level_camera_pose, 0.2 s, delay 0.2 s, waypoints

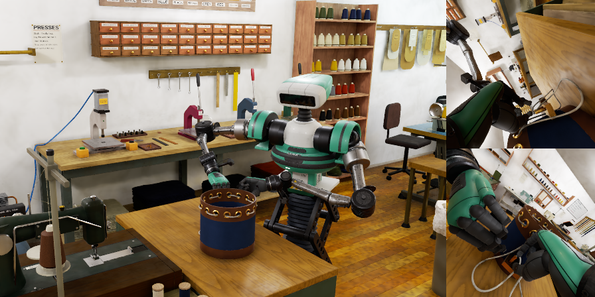R 22 727 1874, 13 95 -30, 38 -33 -87, 6, tips 15 30 125, 16 59 125, 6 44 74, -10 41 66, -21 39 60. L 78 716 1894, -74 33 -58, 62 0 -78, 7, tips 15 -31 124, 16 -63 125, 6 -43 74, -10 -40 66, -22 -39 60. Base. Camera 1708, 0 25 97, 100 -2 0
R506682719513595470538467413006t500500500i500500500m500500500r500500500l500500500 L520679724426533442562500422007t500500500i500500500m500500500r500500500l500500500 B500500500

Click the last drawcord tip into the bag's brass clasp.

R506677718513595471537468413008i499503501 L520679723426533442562500422007i499501500
